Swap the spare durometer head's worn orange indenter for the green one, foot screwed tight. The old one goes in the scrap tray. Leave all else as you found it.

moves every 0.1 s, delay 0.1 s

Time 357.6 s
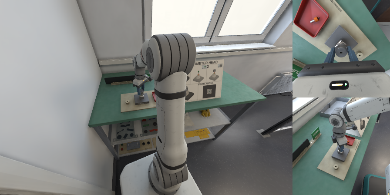C543 R490619391500600500457500410041e514523310

R501500500500444500500
R500500500499444500500
R500500500499445500500
R500500500500450500500
R500499500500458501500
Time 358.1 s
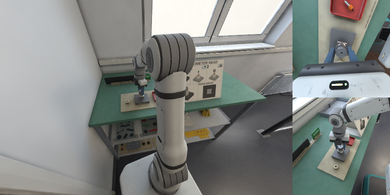C543 R490619391500600500562500421041e514523310

R500499499500475501500
R500500500500491500500
hold
R500500500500500500460
hold
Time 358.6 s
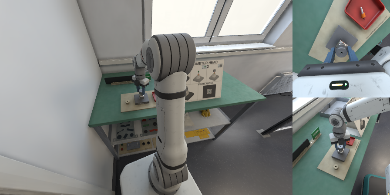C543 R490619391500600500578500437041e514523310

hold
hold
hold
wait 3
R500500500500522500500
R500500500500543500500
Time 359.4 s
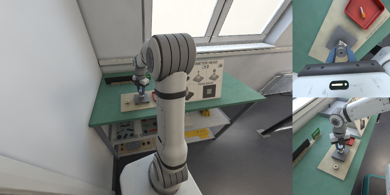C543 R490619391500600500576500435034e514523310

R500500500500552499500
R500500500500552499500
R500500500500552499500
R500500500500552499500
R500500500500553499500
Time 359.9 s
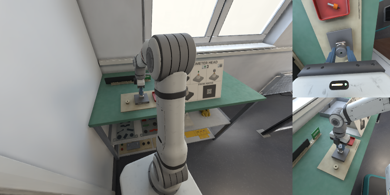C543 R490619391500600500491500400034e514523310

R500500500500553499500
R500500500500552499500
R500500500500552499500
R500500500501553499500
R500500500501553499500
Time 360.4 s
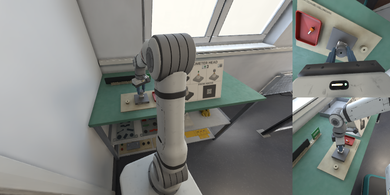C543 R490619391500600500418499443034e514523310

R500500500500552499500
R500500500500552499500
R500500500500552499500
R500500500500552499500
R500500500500553499500
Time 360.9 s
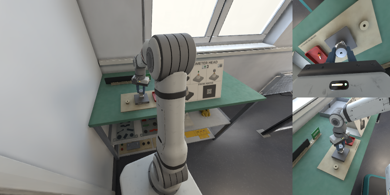C543 R490619391499600500407499536034e514523310

R500500500500551499500
R500500500500542499500
R500500500500532499500
R500500500500527499500
R500500500500526499500
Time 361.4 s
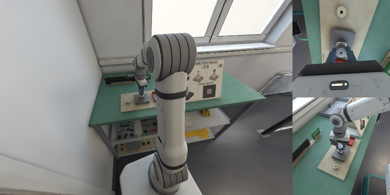C543 R490619391499600500468499595034e514523310

R500500500499526499500
R500500500499526499500
R500500500500527500500
R500500500500526500500
R500500500500520500500
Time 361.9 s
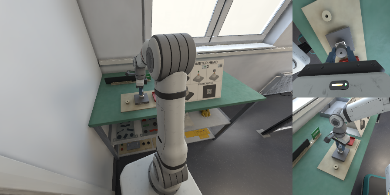C543 R490619391500600501515499599033e514523310

R499500500499513500500
R500500500499509500500
R500500500500499500500
hold
hold
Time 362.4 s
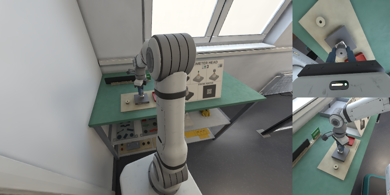C543 R490619391500600500527500596033e514523310

hold
hold
R500500500500500500510
hold
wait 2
R500499500500500500532
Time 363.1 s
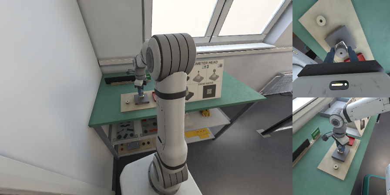C543 R490619391500600500527500596043e514523310

R500494500
R500488500
R500476499
R500465499
R501460496
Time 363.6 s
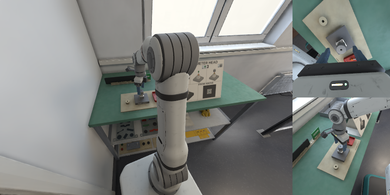C543 R490609391500600500527500596075e515522306

R502462493
R504471489
R505481486
R504490487499500500500
R503496490
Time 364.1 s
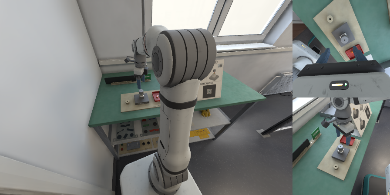C543 R491596386500600500527500596075e517520299

hold
hold
hold
hold
hold
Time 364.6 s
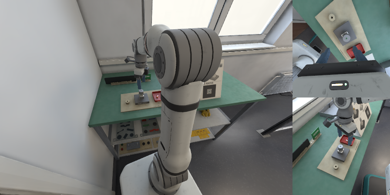C543 R492596384500600500527500596075e518519297

hold
hold
hold
hold
hold
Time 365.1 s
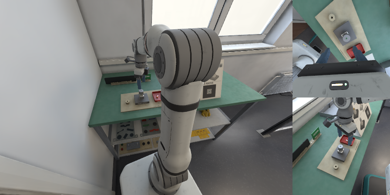C543 R492596384500600500527500596075e518519297

done
